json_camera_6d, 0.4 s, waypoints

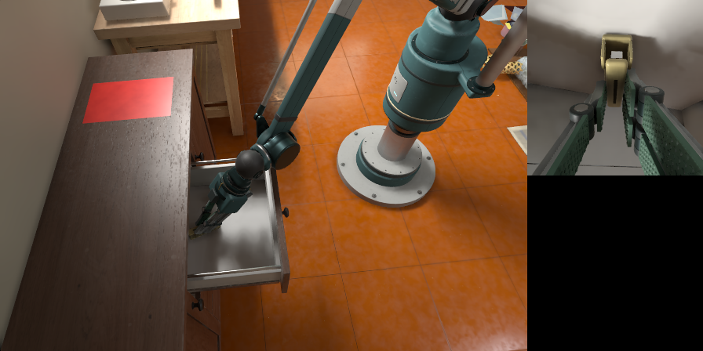R -203 166 1075, -54 65 53, 43 76 -49, 20. Camera 1617, -2 -53 -85
{"arm": {"position": [-0.203, 0.166, 1.075], "rotation": [0.721, 0.033, 0.692, 0.432, 0.760, -0.486], "gripper": 0.020}}

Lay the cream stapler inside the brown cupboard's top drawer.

{"arm": {"position": [-0.203, 0.166, 1.075], "rotation": [0.729, 0.031, 0.683, 0.424, 0.763, -0.488], "gripper": 0.060}}
